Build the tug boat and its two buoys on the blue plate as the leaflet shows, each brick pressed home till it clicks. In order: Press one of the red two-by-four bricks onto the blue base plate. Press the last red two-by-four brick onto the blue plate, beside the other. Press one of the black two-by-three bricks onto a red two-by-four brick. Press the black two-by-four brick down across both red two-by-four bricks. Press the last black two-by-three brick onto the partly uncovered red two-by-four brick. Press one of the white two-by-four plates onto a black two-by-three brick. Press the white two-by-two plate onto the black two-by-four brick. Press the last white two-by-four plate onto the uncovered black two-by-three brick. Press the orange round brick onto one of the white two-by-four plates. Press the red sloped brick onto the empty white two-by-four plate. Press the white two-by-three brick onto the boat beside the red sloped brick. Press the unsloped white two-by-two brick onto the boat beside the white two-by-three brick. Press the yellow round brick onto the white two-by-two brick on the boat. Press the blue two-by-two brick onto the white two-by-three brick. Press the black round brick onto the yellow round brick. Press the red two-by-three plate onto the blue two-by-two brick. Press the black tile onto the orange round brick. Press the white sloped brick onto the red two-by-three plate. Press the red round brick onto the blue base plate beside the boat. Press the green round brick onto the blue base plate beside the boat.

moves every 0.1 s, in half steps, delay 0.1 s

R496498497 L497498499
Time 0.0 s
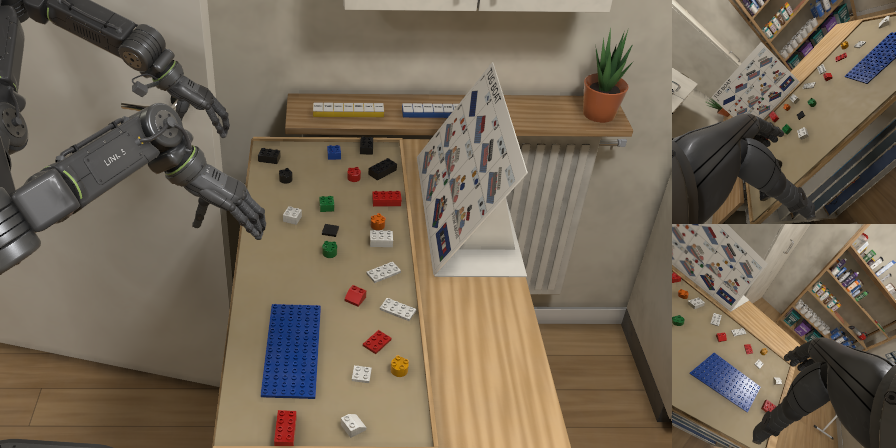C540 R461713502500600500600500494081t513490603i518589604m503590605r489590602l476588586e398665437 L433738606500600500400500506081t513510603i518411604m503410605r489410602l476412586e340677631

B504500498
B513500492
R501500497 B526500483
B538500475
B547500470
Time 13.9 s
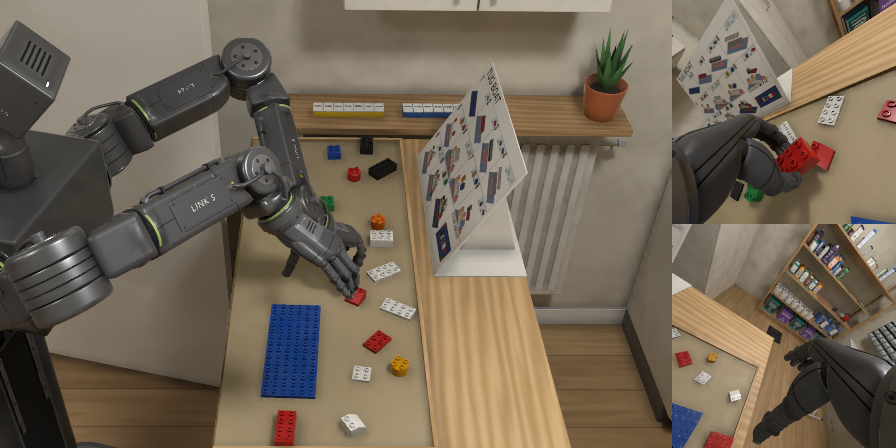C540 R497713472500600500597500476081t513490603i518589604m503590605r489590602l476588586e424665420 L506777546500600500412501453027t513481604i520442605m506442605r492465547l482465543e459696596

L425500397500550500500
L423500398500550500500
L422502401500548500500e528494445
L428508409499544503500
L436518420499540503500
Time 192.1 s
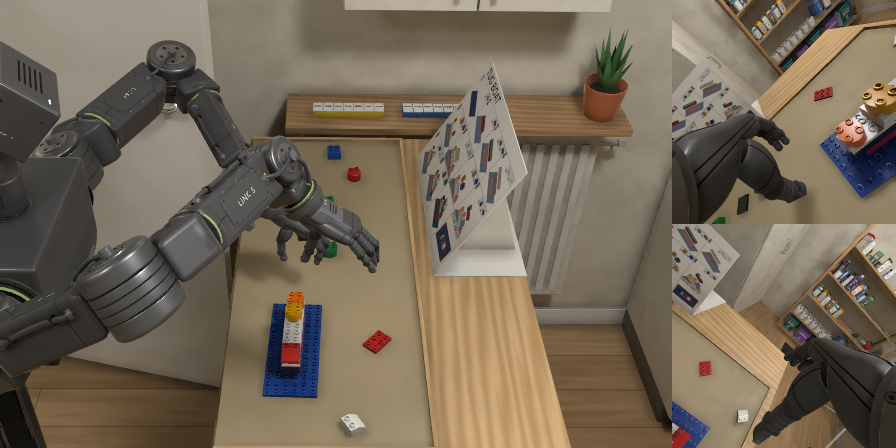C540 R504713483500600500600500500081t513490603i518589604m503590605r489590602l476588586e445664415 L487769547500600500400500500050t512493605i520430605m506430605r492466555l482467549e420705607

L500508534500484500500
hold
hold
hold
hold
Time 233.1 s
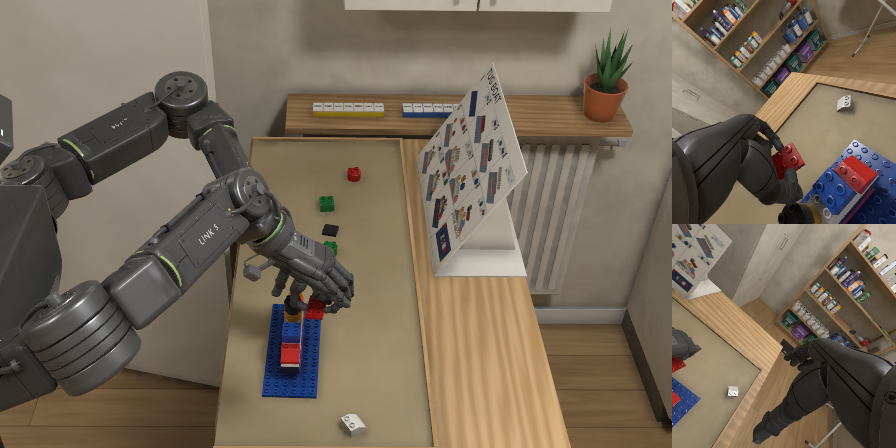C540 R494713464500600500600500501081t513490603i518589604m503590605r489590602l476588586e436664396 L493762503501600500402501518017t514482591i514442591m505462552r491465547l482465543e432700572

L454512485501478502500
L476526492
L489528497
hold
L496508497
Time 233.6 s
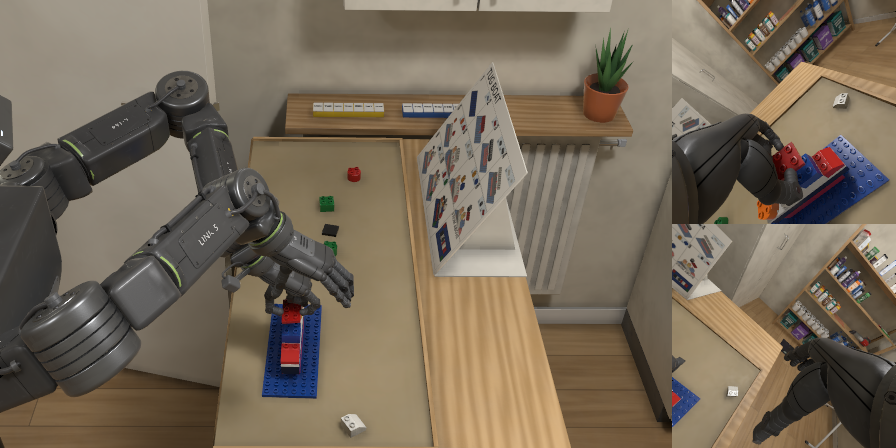C540 R494713464500600500600500501081t513490603i518589604m503590605r489590602l476588586e436664396 L485763501500600500400500502017t514482591i514442591m505462552r491465547l482465543e433701570

hold
hold
hold
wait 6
L496510497
L495520496500502500500
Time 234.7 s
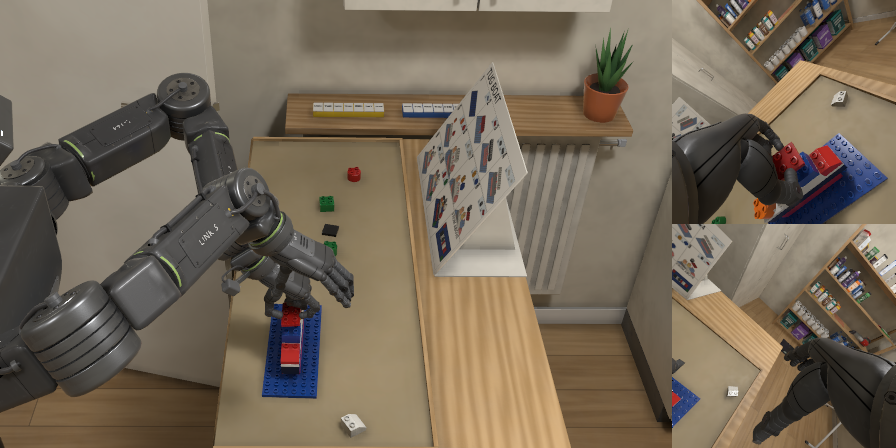C540 R494713464500600500600500501081t513490603i518589604m503590605r489590602l476588586e436664396 L484764501500600500400500502017t514482591i514442591m505462552r491465547l482465543e434701570

L497522499
L499518503
L498514505
L497512504
L498512501t500489495i502510497r500499500e503500496
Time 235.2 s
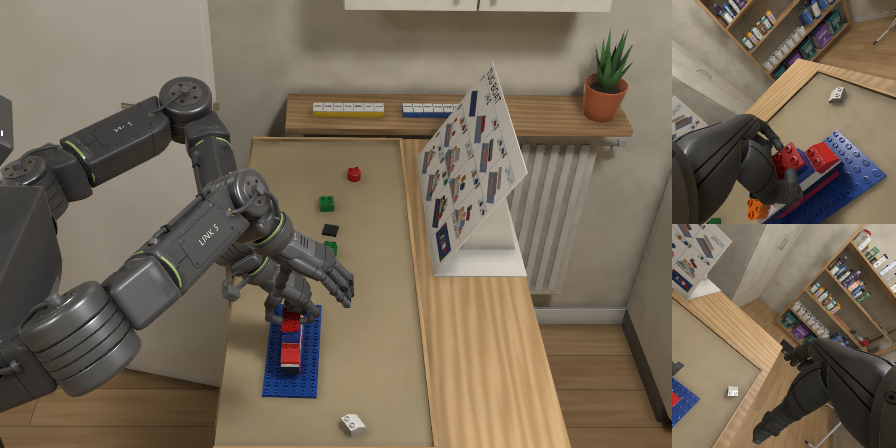C540 R494713464500600500600500501081t513490603i518589604m503590605r489590602l476588586e436664396 L484768501500600500400500503017t514482591i514442591m505462552r491465547l482465543e434703570

L497510499
L499510498
L497508499
L497506499
hold
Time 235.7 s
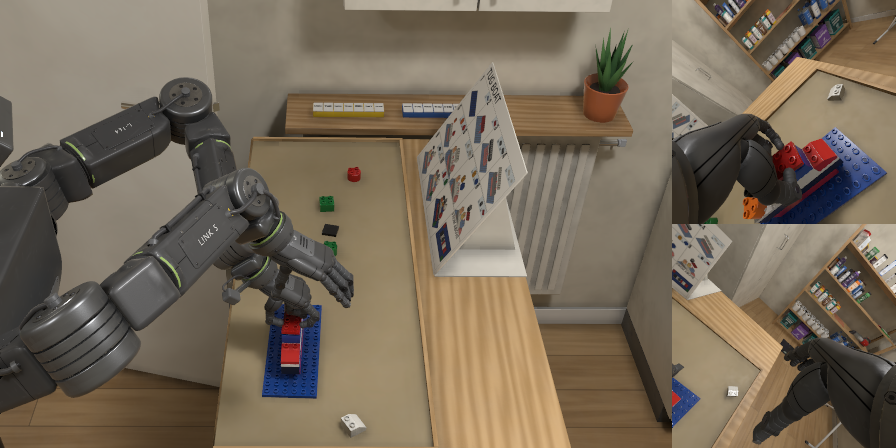C540 R494712464500600500600500501081t513490603i518589604m503590605r489590602l476588586e436665396 L484770501500600500400500503016t513481590i515441592m505462552r491464547l482465543e434703570

hold
L499502498
L497498499
L497498499502496499500
L497498499502492499500
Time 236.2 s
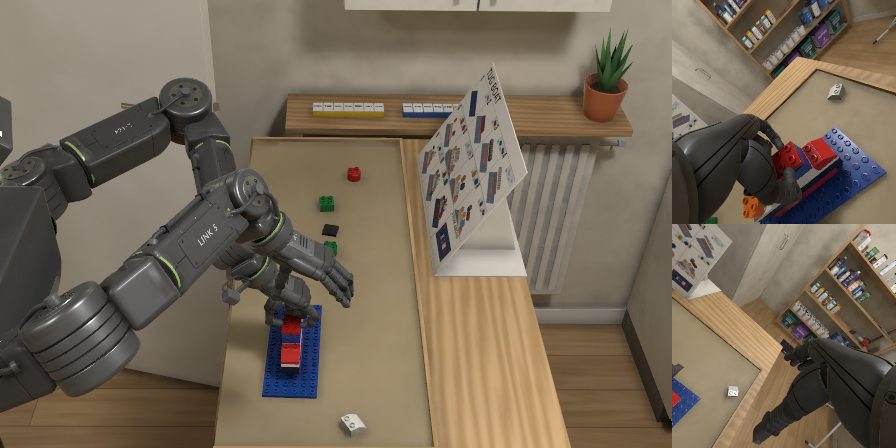C540 R494713464500600500600500501081t513490603i518589604m503590605r489590602l476588586e436665396 L484770501500600500400500503016t514481590i515441592m505462552r491464547l482465543e434704570

L497498499
L497496499
L497498499500498500500i501512495
L497500499
L497504499
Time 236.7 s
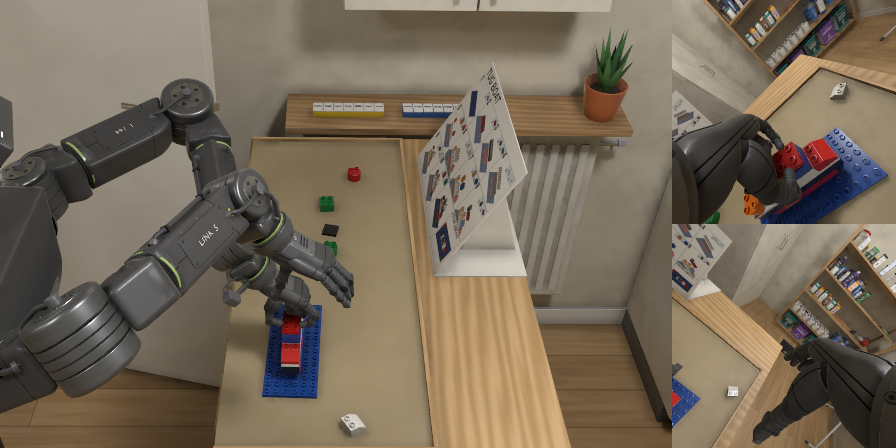C540 R494713464500600500600500501081t513490603i518589604m503590605r489590602l476588586e436665396 L484770501500600501400500500016t513481590i515441592m505462552r491464547l482465543e435703569

L497506499
hold
hold
hold
L498502501t501495499i501506498
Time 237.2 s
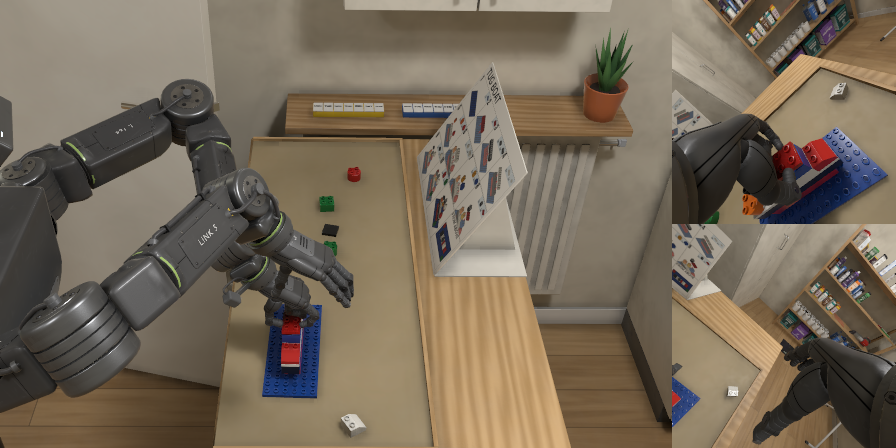C540 R494713464500600500600500501081t513490603i518589604m503590605r489590602l476588586e436665396 L484770501500600500400500500016t513480590i514441592m505462552r491464547l482465543e435704569

L498498501t500500501i500501500
Lt500501500i500499500
L497494499t500502500i500498500
L497488499t500503500i500498500
L496482497t499503500i499497500
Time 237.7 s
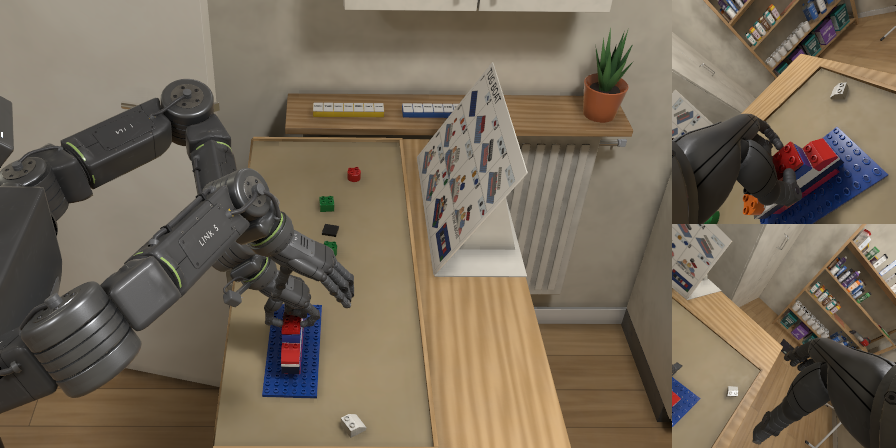C540 R494713464500600500600500501081t513490603i518589604m503590605r489590602l476588586e436665396 L484770501500600500400500499018t513482590i514440592m505462552r491464547l482465543e435704569

L490484498t499507500i499493499m500501504r500502502l500500502
L480488497t499505500m500502506r500501503l500501503
L467496497t501503500i500496499m500501507r500502506l500502505
L458502497t501501500m500500505
L465510498m500499504r500500503l500500502
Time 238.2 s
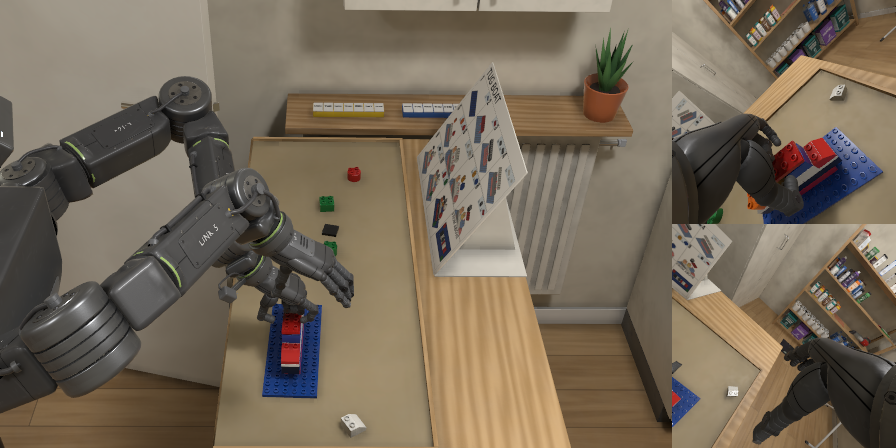C540 R494713464500600500600500501081t513490603i518589604m503590605r489590602l476588586e436665396 L482768501500600500400500499027t512488591i513433592m505464558r491466551l482466546e434703570

L477516498r500500502l501500501
L490520498r500500502l501500501
L496524500m500500501e507506492
L497524499i500500501l500500501e506506495
L498524501i499500502l500500501
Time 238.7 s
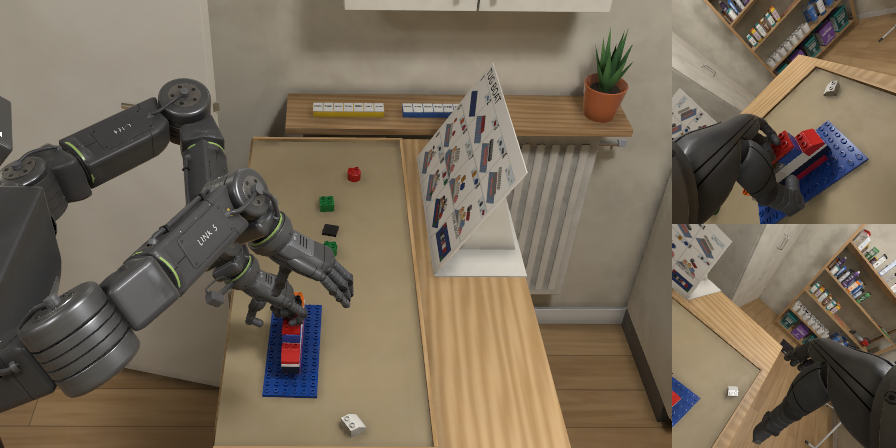C540 R494712464500600500600500501081t513490603i518589604m503590605r489590602l476588586e436664396 L478770501501600500400501500028t513489591i513433590m505463562r491466555l482467549e433704571

hold
Li499500504
hold
Li499500505
Li499499506
hold
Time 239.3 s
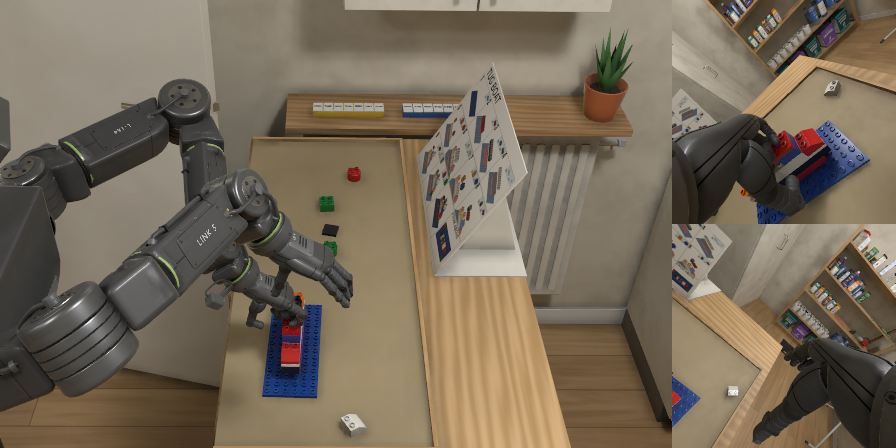C540 R494713464500600500600500501081t513490603i518589604m503590605r489590602l476588586e436665396 L478771501503600500400503499028t513489591i513434589m505463562r491466555l482467550e434705571

L496512500i499498506
L496502500i499498506
L496490500
L496478500i499497505
L497464504
L500448504
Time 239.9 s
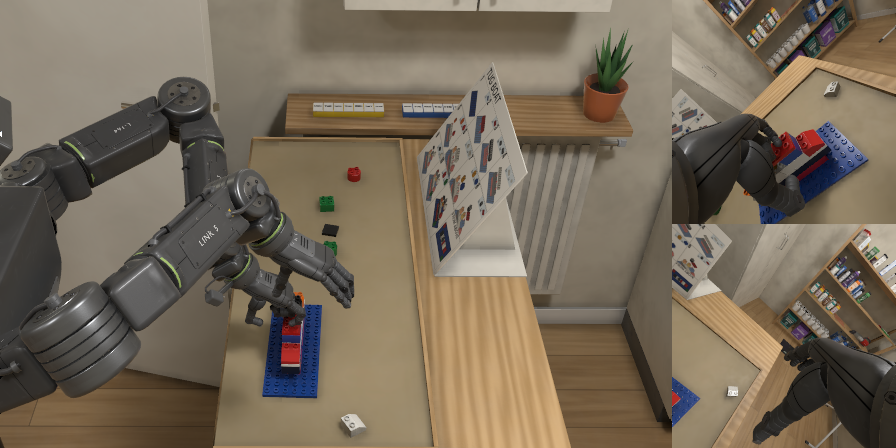C540 R495713464500600500600500501081t513490603i518589604m503590605r489590602l476588586e436665396 L478768501501600500400501500029t513489591i513432595m505463562r491466555l482467550e433704571

L504444525i500501498
L511452557500504500500i501502496e449478544
L521474593500506500500
L526500617500508500500
L530518628500508500500
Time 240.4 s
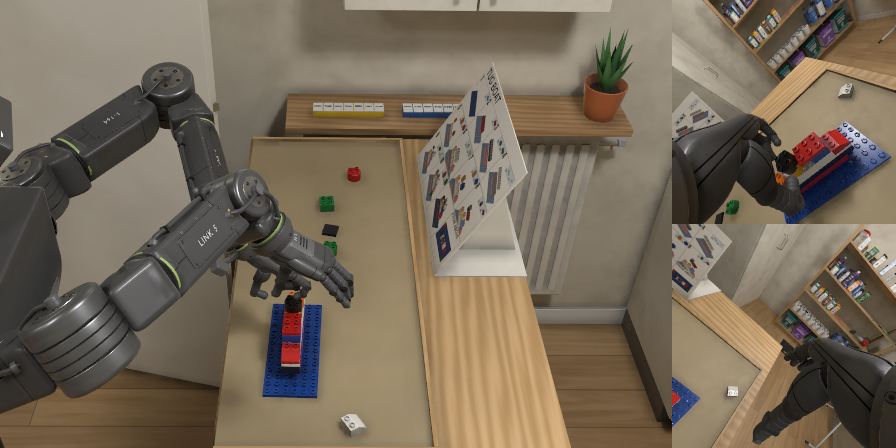C540 R494712464500600500600500501081t513490603i518589604m503590605r489590602l476588586e436664396 L480760511500600500400500502028t513489591i513433592m505463562r491466555l482467550e426700577

L530528633500508500500
L530532633500508500500
L530534633502508499500e434520534
L529536631502508499500
L530534633502508499500
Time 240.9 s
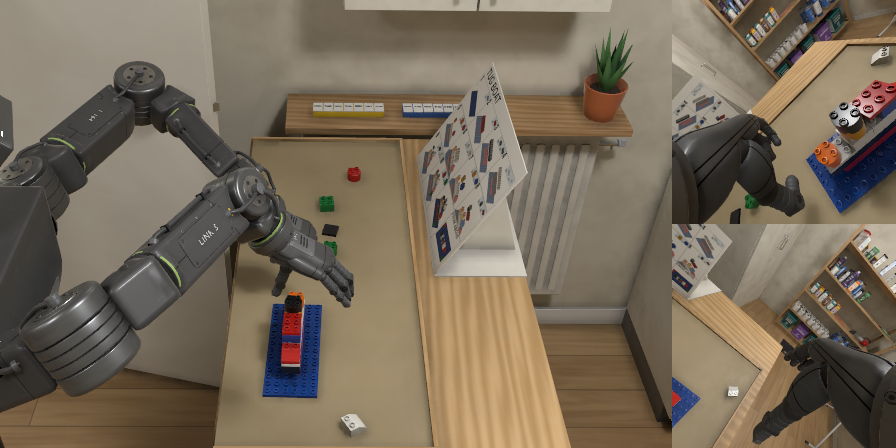C540 R494713465500600500600500501081t513490603i518589604m503590605r489590602l476588586e436665396 L487766538500600500400500508028t513489591i513433592m505463562r491466555l482467550e409706589

L530534633500508500500
L530534633502508499500
L529534631501508497500
L529532631501508497500
L529534631501508497500e513506495
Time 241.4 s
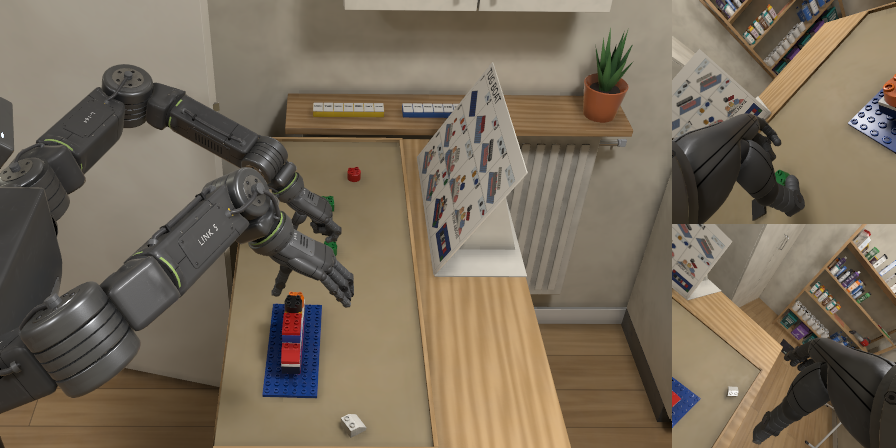C540 R494713465500600500600500501081t513490603i518589604m503590605r489590602l476588586e436665396 L493774565499600500401500514028t513489591i513433592m505463562r491466555l482467550e402709592

L531534630502508499500
L530536624
L525542611502506499500
L520544582
L510546551
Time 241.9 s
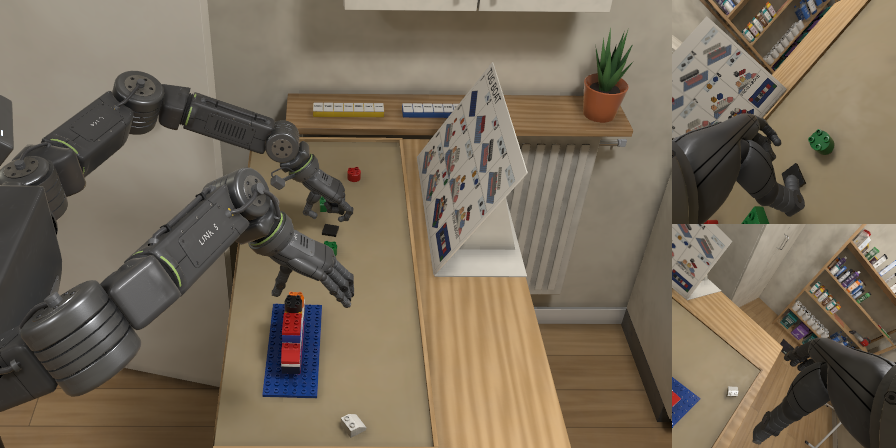C540 R494713465500600500600500501081t513490603i518589604m503590605r489590602l476588586e436664396 L499781590499600499402500518028t513489591i513433592m505463562r491466555l482467550e406712590

L505536522504502498500
L501522506
hold
hold
hold
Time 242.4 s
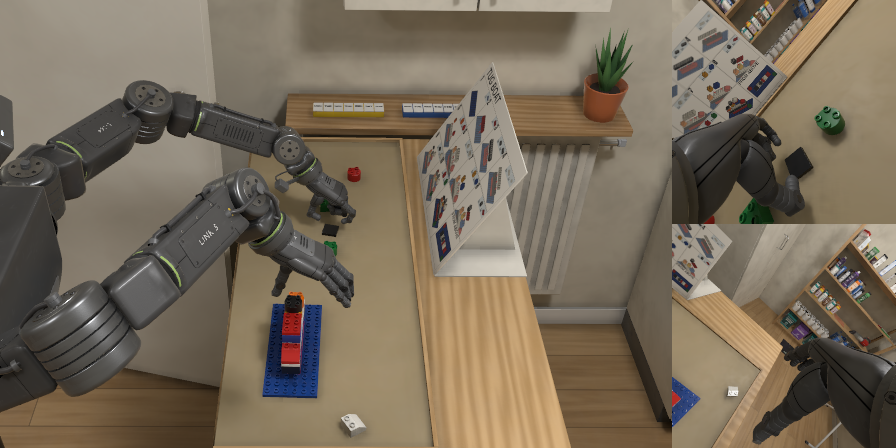C540 R494713465500600500600500501081t513490603i518589604m503590605r489590602l476588586e436664396 L501788595500600501402500520028t513489591i513433592m505463562r491466555l482467550e410716588

hold
hold
L498496496
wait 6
L498516496500502500500
L500532496
L500538496
L498530496
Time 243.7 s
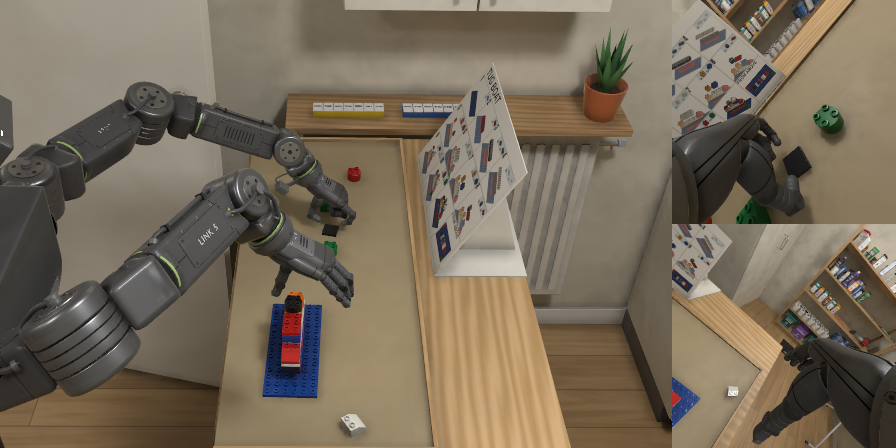C540 R494713465500600500600500501081t513490603i518589604m503590605r489590602l476588586e436664396 L501790595500600500402500520028t513489591i513433592m505463562r491466555l482467550e411717588

L496518497
L496506497499500498500
hold
hold
hold
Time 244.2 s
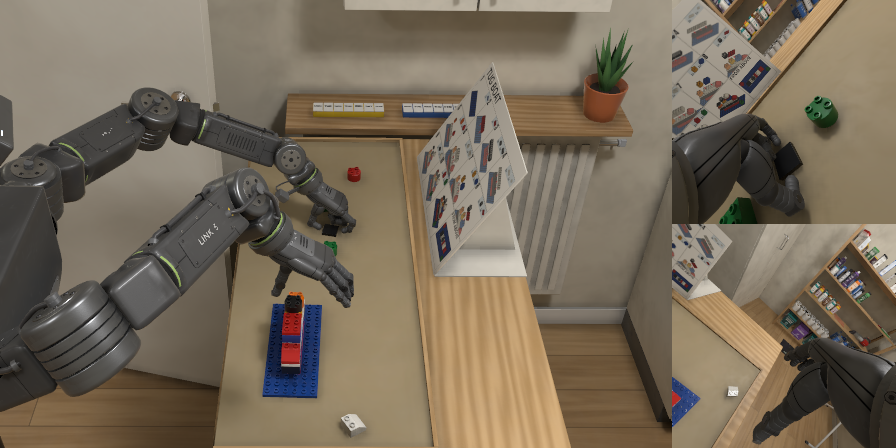C540 R494713465500600500600500501081t513490603i518589604m503590605r489590602l476588586e436664396 L501794594500600500402500521028t513489591i513433591m505463562r491466555l482467550e412719587

L499502498t500497500i500503500
L499504498t501495500i501505500
hold
Lt501496500i501505500
Li500505500
hold
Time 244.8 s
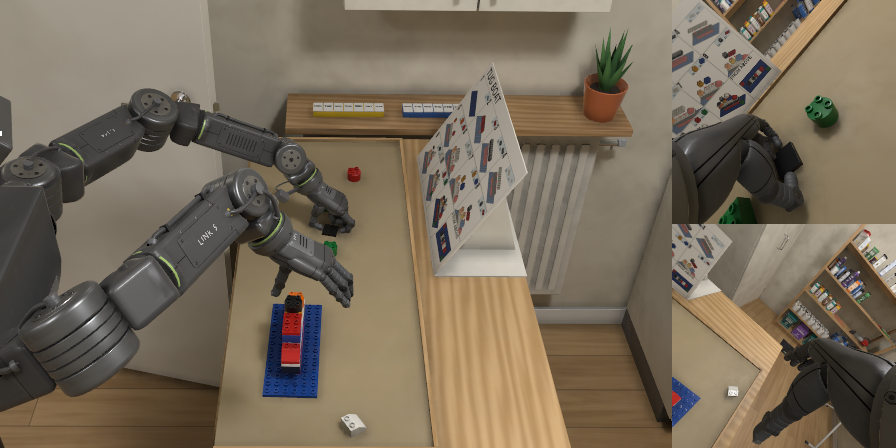C540 R494713464500600500600500501081t513490603i518589604m503590605r489590602l476588586e436664396 L501794594501600500402501520022t513485590i514438591m505463562r491466555l482467550e412719587

Lt500503500i500504500
Li500504501
Lt500501500i500500501
Lt500496500i500502500m500500499r500500499l500500499
L495494498t500491499i501506498m500500497r500500497l501500498
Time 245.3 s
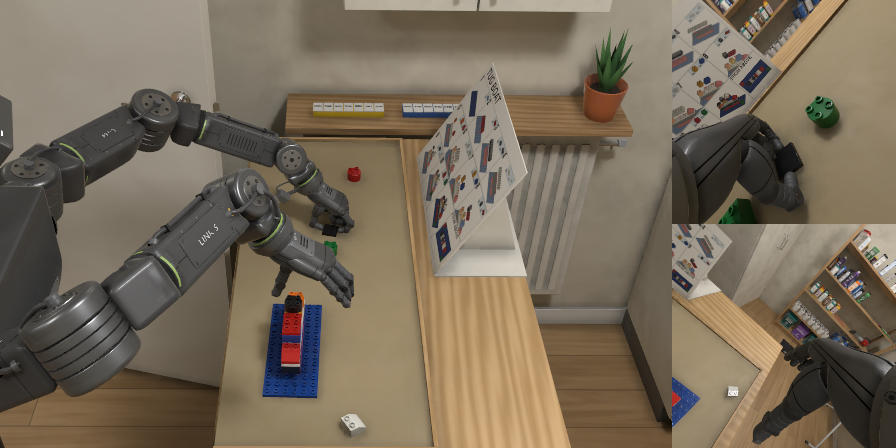C540 R494713464500600500600500501081t513490603i518589604m503590605r489590602l476588586e436664396 L501794594501600500402501520020t513486590i514443591m505463562r491466555l482467550e412719587

L496486497t501490498i502509497
L496476497m500500497l501500498
L498468496t501490497i502511496m500500497r500500498l500500498
L495458491r500500498
L493450481m500500497r500500498l500500498e488470508
